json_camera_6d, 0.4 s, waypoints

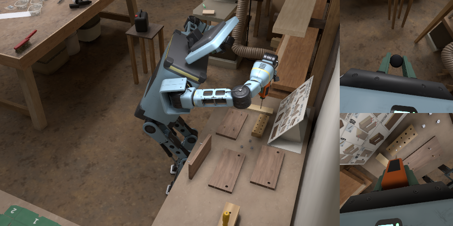R 559 -142 1982, 5 73 69, -81 43 -40, 42. L 360 -491 2672, -38 16 91, 80 -43 41, 30. Base. Camera 2312, -5 -73 -68
{"right": {"position": [0.559, -0.142, 1.982], "rotation": [0.579, 0.540, -0.611, -0.814, 0.425, -0.395], "gripper": 0.042}, "left": {"position": [0.360, -0.491, 2.672], "rotation": [-0.459, -0.888, -0.037, 0.804, -0.433, 0.408], "gripper": 0.030}, "base": [0.000, 0.000, 0.000]}

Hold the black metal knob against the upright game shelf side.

{"right": {"position": [0.556, -0.125, 1.987], "rotation": [0.576, 0.543, -0.611, -0.816, 0.423, -0.394], "gripper": 0.032}, "left": {"position": [0.360, -0.491, 2.671], "rotation": [-0.459, -0.888, -0.038, 0.804, -0.433, 0.408], "gripper": 0.000}, "base": [0.000, 0.000, 0.000]}
